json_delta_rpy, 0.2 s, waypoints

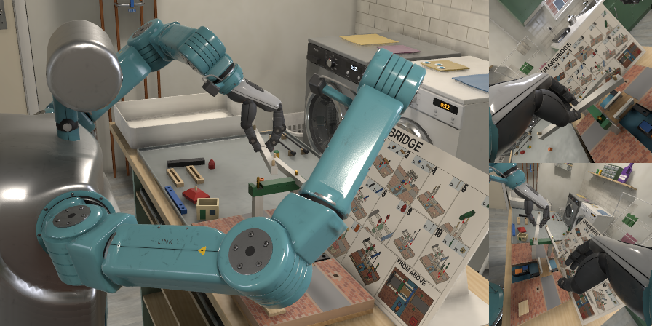R 507 -276 292, -27 27 -93, 71 71 0, 30, tips 15 24 124, 21 69 125, 4 69 125. L 494 -21 238, 6 -5 -100, -98 17 -7, 8, tips 15 -34 124, 22 -56 126, 4 -57 125. Base. Camera 41 -1038 673, 35 85 -39, 93 -37 1

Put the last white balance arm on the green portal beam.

{"right": {"position": {"x": -0.2, "y": -0.1, "z": 0.0}, "rotation": {"roll": 0.0, "pitch": -0.1, "yaw": 0.0}, "thumb": {"thumb_x": -0.1, "thumb_y": -0.2, "thumb_z": 0.0}, "index": {"index_x": 0.5, "index_y": 0.2, "index_z": -0.2}, "middle": {"middle_x": 0.0, "middle_y": -0.1, "middle_z": 0.0}}, "left": {"position": {"x": -13.7, "y": -16.0, "z": -6.0}, "rotation": {"roll": -0.7, "pitch": -0.2, "yaw": 7.5}, "grip": 0.00, "thumb": {"thumb_x": 2.5, "thumb_y": -15.2, "thumb_z": -4.9}, "index": {"index_x": -1.9, "index_y": 10.8, "index_z": -4.0}, "middle": {"middle_x": 0.6, "middle_y": 4.8, "middle_z": -1.9}}, "base": {"forward": 0.0, "left": 0.1, "turn_left": 0.0}}
